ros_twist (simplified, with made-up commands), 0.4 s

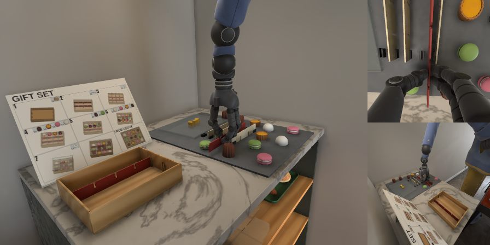R 17 -850 912, 1 -1 -100, -56 83 -1, 0, tips 0 -11 177, 15 10 178, -15 11 179. Base. Camera 308 -107 1225, -18 -94 -30, -98 21 -6

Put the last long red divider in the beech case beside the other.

twist: {linear: {x: -0.001, y: 0.003, z: 0.085}, angular: {x: 0.00, y: 0.00, z: 0.00}}
gripper: {position: 0.000}
thumb: {thumb_x: 0.000, thumb_y: 0.039, thumb_z: -0.024}
index: {index_x: 0.000, index_y: -0.031, index_z: -0.014}
middle: {middle_x: 0.000, middle_y: -0.033, middle_z: -0.017}
cmd_vel: {linear: {x: 0.000, y: 0.000}, angular: {z: 0.000}}
